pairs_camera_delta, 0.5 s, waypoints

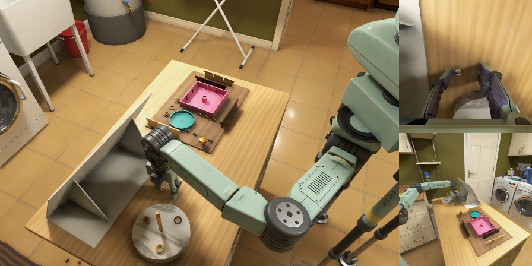R -110 181 946, -1 64 76, 92 30 -24, 56. Base. Camera 861, 0 -65 -76

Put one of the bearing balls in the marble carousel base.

position x=-13 y=-4 z=+3 rotation rx=+0.0 ry=+0.1 rz=+0.0 | base forward=+0 left=+0 turn_left=+0.0
